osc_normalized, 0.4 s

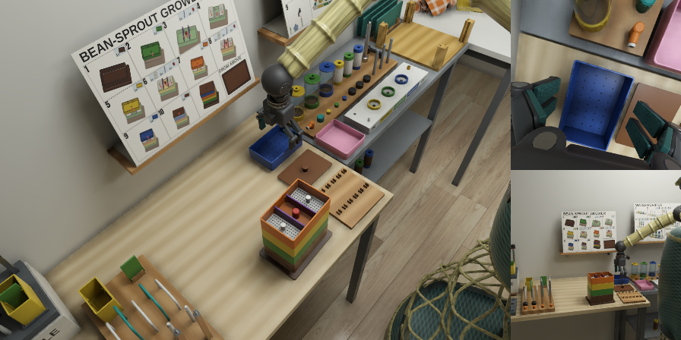R 791 -147 864, 4 -8 -100, -95 30 -6, 112. Base. Camera 399 642 1767, 34 -54 -77, -89 -45 -8

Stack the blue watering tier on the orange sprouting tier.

[0.005, -0.010, -0.120, 0.000, 0.000, 0.000, -0.99, 0.000, 0.000, 0.000]
